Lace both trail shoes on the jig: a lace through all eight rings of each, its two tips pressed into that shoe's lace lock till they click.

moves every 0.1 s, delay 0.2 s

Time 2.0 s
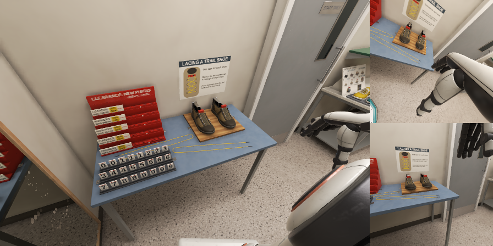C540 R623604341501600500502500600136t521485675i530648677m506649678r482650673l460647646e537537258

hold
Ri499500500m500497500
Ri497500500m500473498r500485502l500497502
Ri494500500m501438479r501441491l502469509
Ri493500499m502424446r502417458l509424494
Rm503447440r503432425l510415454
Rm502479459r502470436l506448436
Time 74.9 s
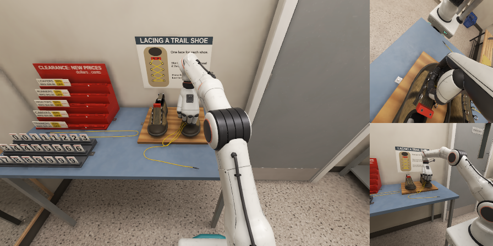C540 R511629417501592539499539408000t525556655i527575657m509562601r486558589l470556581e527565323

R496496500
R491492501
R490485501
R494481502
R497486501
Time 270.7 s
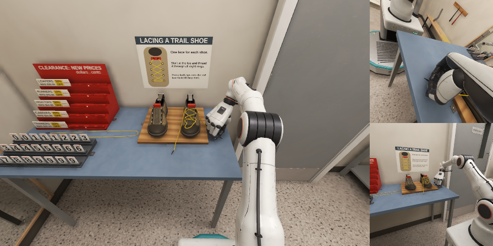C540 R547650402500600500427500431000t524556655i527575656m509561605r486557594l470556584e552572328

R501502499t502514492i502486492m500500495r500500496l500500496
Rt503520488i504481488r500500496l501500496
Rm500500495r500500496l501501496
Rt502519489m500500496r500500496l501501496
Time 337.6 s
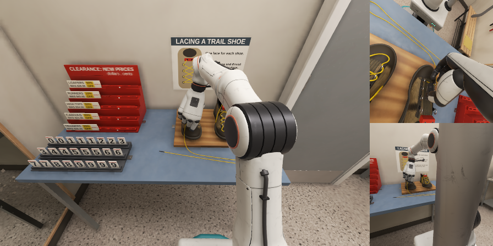C540 R512624404495589545472542414004t524548655i525586657m509561605r486557593l469555585e534549303

R523507501499487509500
R515508501499489507500
R507510502499494504500
R501511502
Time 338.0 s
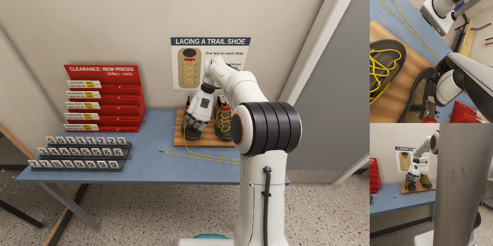C540 R519627404476588541484538409004t524548655i525585657m509561605r486557594l469555585e539551306

R499507501
hold
hold
hold
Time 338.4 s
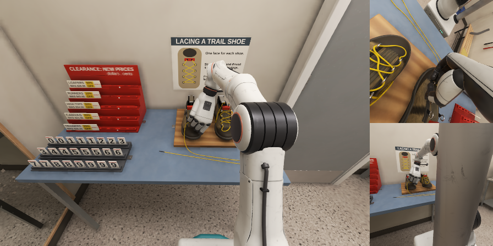C540 R519631405474588540485537408004t524548655i525585657m509561605r486557594l469555585e539552308

hold
R501500498t500504500i501495500
R501500497
R500500497t500504500i500495500
Rt500503500i500495500
Rt500503500i500495500
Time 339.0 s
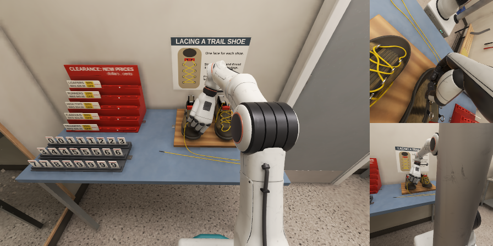C540 R519631405474588540485537409000t524552655i526581657m509561605r486557594l469555585e539551307

Rt500504500i501495500
Rt500504500i501496500
Rt500504500
Rt500501499i500498499
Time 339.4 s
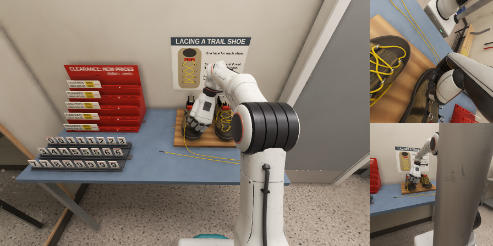C540 R519631405475588540485537408000t524555655i527576657m509561605r486557594l469555585e539551307

Rt500504497i500495497m500500498r500500498l501500498
Rt501507496i501491495m500499495r500500496l501501496
Rt501509496i502490495r500500496
R502499499500499499500t501508496i501492495m500500495r500500496l501501496
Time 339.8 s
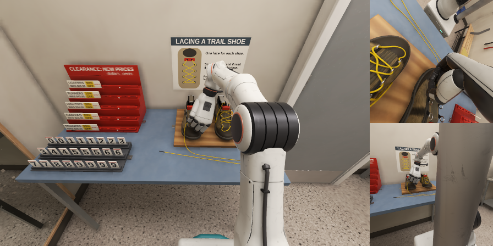C540 R519631405475588540485537408000t524557654i526574657m509561604r486557592l470556584e539551307

R507498499500499494500t501505497i501495497m500500495r500500496l501501497
R511498499500500489500t501503498i501497498r500501496l500501497
R512497498499500487500m500501497
R511497498499500488500m500501500
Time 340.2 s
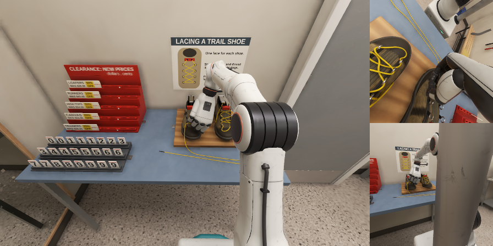C540 R521631405480589540488538408000t524557655i527574657m509561597r486557587l470557579e538551307

R507498499500500493500
Rt500504498r500500501l501499501
hold
hold
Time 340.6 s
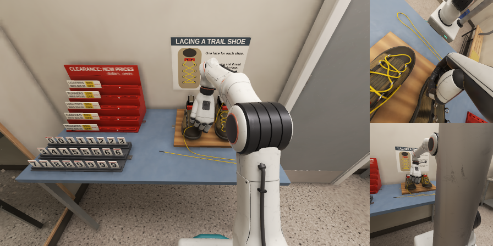C540 R525630404492592539493539408000t525557654i527574657m509562596r486558585l470558578e536552307

hold
R500500499
R500500498
hold
R500499499
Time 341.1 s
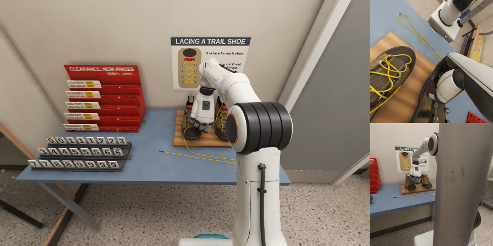C540 R525631404492592539493539408000t525557654i527574657m509562596r486558586l470557578e536552307

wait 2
R507498486502510502500
R513496473504519505500
R516494464505523507500
R518495461503525507500
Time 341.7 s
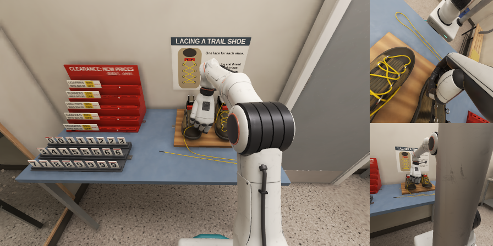C540 R527631401494591542483540410000t525557654i527574657m509562596r486558586l470557578e538547299

R517499460499521506500
R516503459495516505500
R515507458491511504500
R514510458489508503500
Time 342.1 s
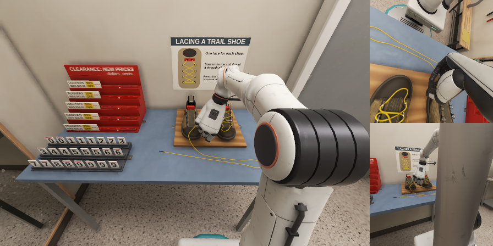C540 R534630384501589545450540423000t524557654i527574657m509562596r486558586l470557578e541540280

R514512456487507503500
R515512457486507503500t501504498m500500501
R517513459486506502500
R518513464486504502500t501505498i500496498
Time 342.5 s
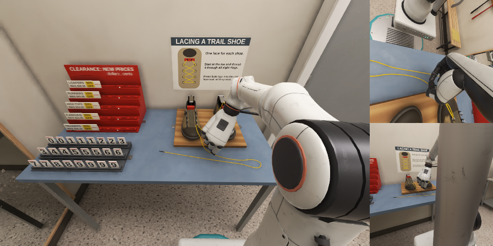C540 R540635365501595531439525425000t524557654i527574656m509562596r486558586l470557578e543538274

R521514469485503501500m500500499r499501499l500501499
R523516476485501500500
R519515484487500500500t502506497i501494497m500501497r500501498l500501498
R512515491490500500500t502507497r500501497l500500498
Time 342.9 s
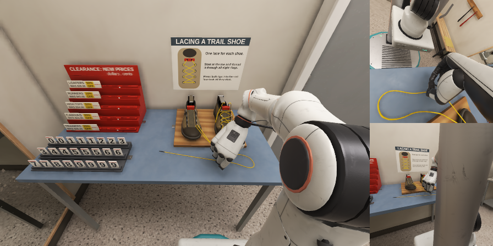C540 R549641349500599512433509426000t524557655i527574657m509562597r486558586l470557578e545539277

R502516499494500499500t502507496m500501497l500500498
R495516505t502508496i501493496m500501497r500501497l500501498
R495509504t502507497i501494497m500501497r500501497l501501497
Rt502508496i501493496m500500497
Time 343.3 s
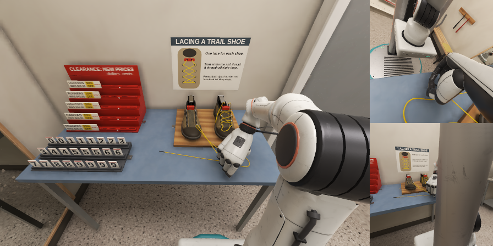C540 R552649345500600500433500426000t524557655i527573657m509563593r486559583l469558576e547541284

Rt502507497i501494497r499501499
Rt502505497i501496498m500499500l500500501
Rm500500502r500500501
Rt501503499i500498499
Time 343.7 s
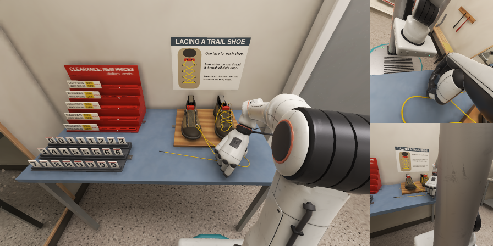C540 R551650346500600500433500426000t524557655i527573656m510563590r486560580l469559573e547541285

Rt500501500i500499500m500501500l501500500
Rt500499500i500501500m500500498r500500499l500500499
hold
Rt500498500i500503500
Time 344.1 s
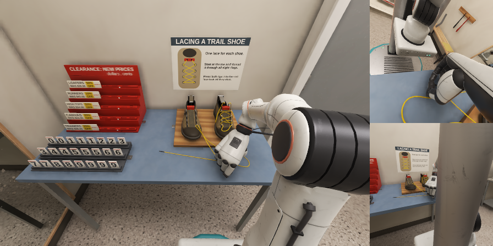C540 R551650346500600500433500426000t524557655i527573656m510564591r486560581l469559574e547541285

Rt500497500i499503500l501500500
Rt500494500i498509501m500499503r500500502l501499501
Rt500490501i498512501m500499507r500498506l500499502
Rt500492500i498512501r500499505l501496505
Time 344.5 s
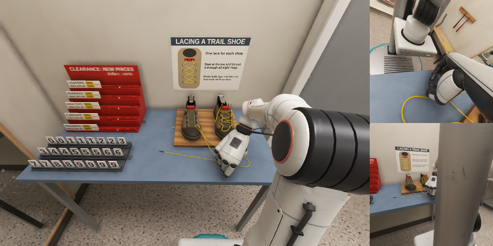C540 R551650346500600500433500426000t524554654i527576656m510563590r486560581l469559573e547541285

Ri498509501m500497506r500496505l501498507
R500499500i499505501m499497506r500497505l501500505
R497495503t500501500m499500508l501500505
R493491506t500503500i499500500r500500503
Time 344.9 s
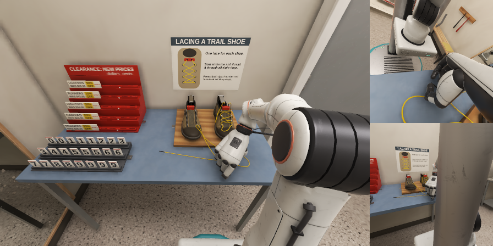C540 R551650346500600500433500426007t524546654i525588656m510560598r486556588l469555580e547541285

R488491510i500496500m500501502r500501502l500500503
R485494513i500495500m500501501r500501502l500500502
R490497509m500501501
Ri500497499r500501502
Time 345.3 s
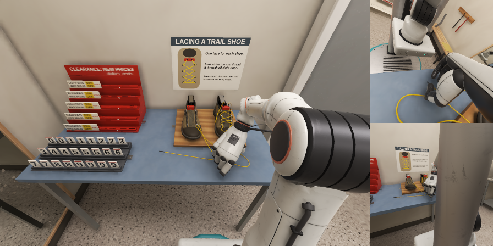C540 R547647350500600500433500426005t524548654i525588657m509561604r486556592l470556584e546542287

R500499499
hold
hold
hold
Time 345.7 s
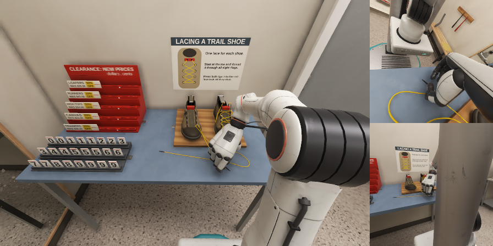C540 R546646351500600500433500426003t524549654i525585657m509561605r486557594l470555585e546542287

hold
hold
hold
hold
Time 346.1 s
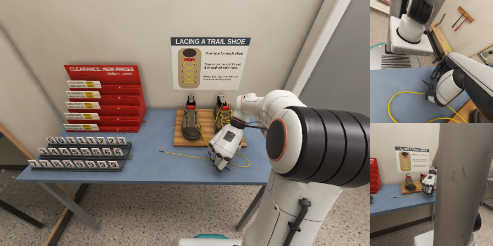C540 R546646351500600500433500426003t524549654i525585657m509561605r486557594l470555585e546542287

hold
hold
hold
hold
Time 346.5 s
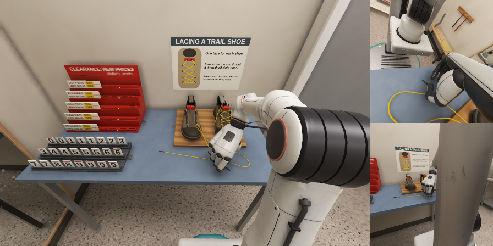C540 R546646351500600500433500426003t524549654i525585657m509561605r486557594l470555585e546542287

hold
hold
hold
hold
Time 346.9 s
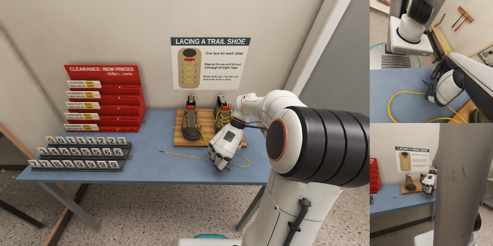C540 R546646351500600500433500426003t524549654i525585657m509561605r486557594l470555585e546542287

hold
hold
hold
hold
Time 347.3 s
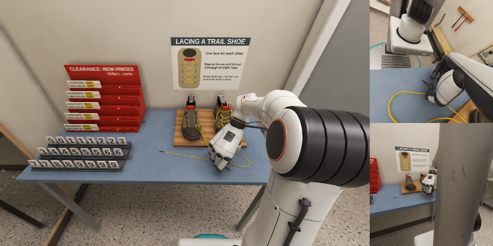C540 R546646351500600500433500426003t524549654i525585657m509561605r486557594l470555585e546542287

hold
R503503502500505500500
R506505504500509500500
R505505502500506500500
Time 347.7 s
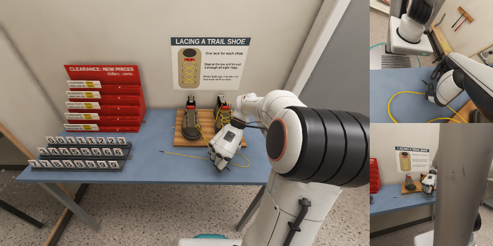C540 R546647352500600500432500426003t524549654i525585657m509561605r486557594l470555585e546542287

R502504500
R500505499
R500506499
hold
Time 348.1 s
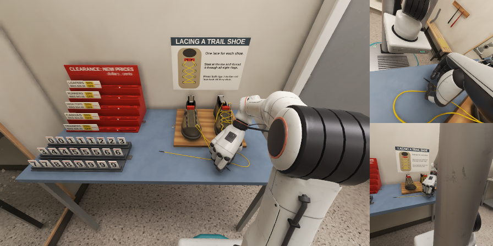C540 R547649353500600500427500432003t524549654i525585657m509561605r486557594l470555585e547542288

Ri500500501
Ri500499500r499500499l500500499
Rt501503499i501497499m500500497r499501497l500501497
Rt501504498i501496499m500500495r500500496l501501496
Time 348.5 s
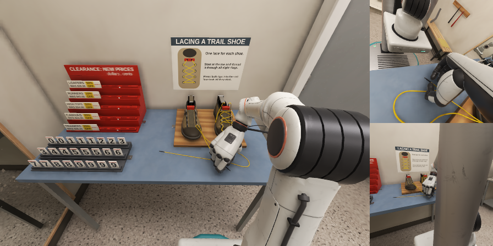C540 R547650352500600500427500432003t524549654i525585656m509561605r486557594l470555585e547542288

Rr500500496l501501496
Rt500501500m500500495r500500496l501501496
Rt500496502i499504502m500500503r500500503l500500503
Ri498505503m500500503r500500503l500498504
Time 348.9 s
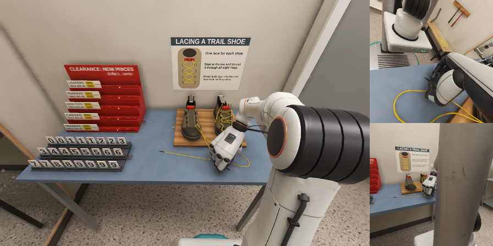C540 R547650352500600500427500431000t525552653i526581655m509561600r486557589l470557580e547542288

Rt499496502i498506503m500502505
Rm500500503r500500502l500500502
Ri499504503m500500503r500500502
hold
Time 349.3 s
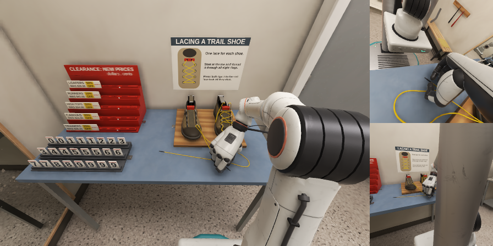C540 R547650353500600500427500431003t525549654i525584656m509562603r486557592l469555584e547542288

Rl501500500
Ri499504502
hold
hold
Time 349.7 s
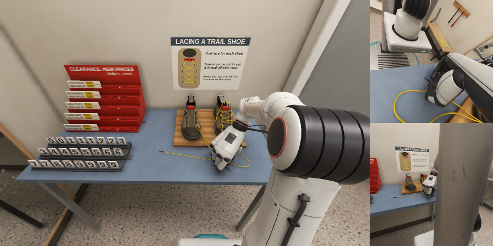C540 R547650353500600500427500431004t524548655i525585656m509561605r486557593l470556585e547542288

hold
hold
Ri499503503
Rt501500500
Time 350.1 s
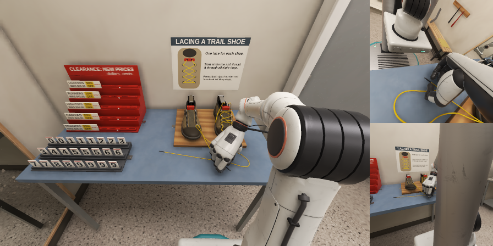C540 R547650353500600500427500431004t524548655i525585656m509562605r486557594l470556585e547542288

hold
hold
Rt500501500
hold
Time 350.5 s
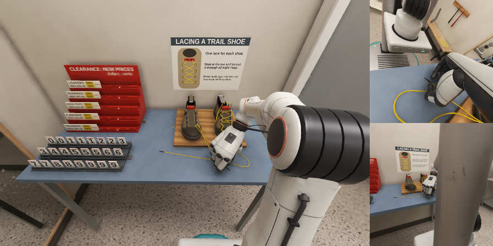C540 R547650353500600500427500431004t525548655i525585657m509562605r486557594l470556585e547542288

hold
Rt500504500i500497501
Rt500505500i501495501
Ri501495500
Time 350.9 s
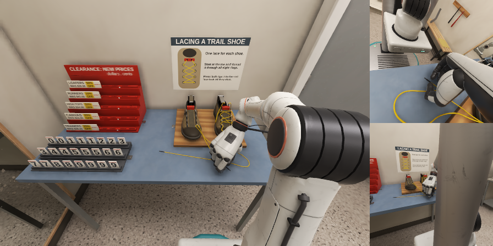C540 R547650353500600500427500431003t525549655i525585657m509562605r486557594l470556585e547542288

Rt500504500i501495500
R501502500i500495500
Rt500503500
Rt500503500i500496501
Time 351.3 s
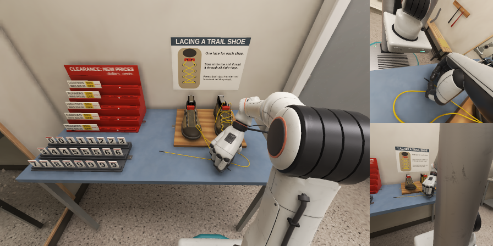C540 R547650352500600500427500431000t525554655i527578656m509562605r486557594l470556585e547542288

Rt499504500
Rt500504498i500496499m500500499r500500499l500500499
Rt501512493i502489494m500500496r500501496l500500497
Rt503519489i504482489m500499495r500500496l501500496
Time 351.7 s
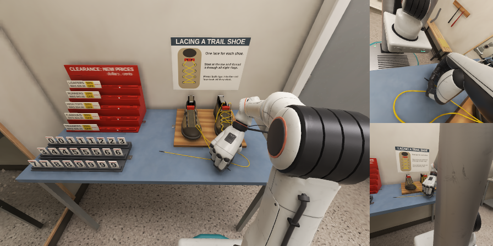C540 R547650353500600500427500432000t524557655i527575657m509562605r486557593l470556585e547542288

Rt503520489i504482489m500500495r500500496l501501496
R501501500m500500495r500500496l501501496
R501498500m500500495r500500496l501501497
R501494499m500500496r500501496l500501497
